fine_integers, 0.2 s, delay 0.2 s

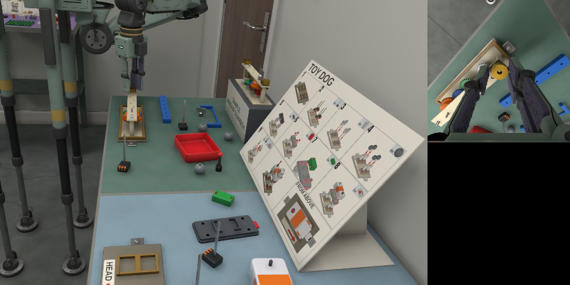R 354 -288 89, 1 0 -100, 69 72 0, 30. Base. Camera 366 -1424 497, 20 86 -46, 98 -17 10
35358,-28817,8881,11683,29095,4,2985,0,0,0

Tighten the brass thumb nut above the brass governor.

35453,-28801,8870,-2012,31297,-72,2988,-7,-1,-1
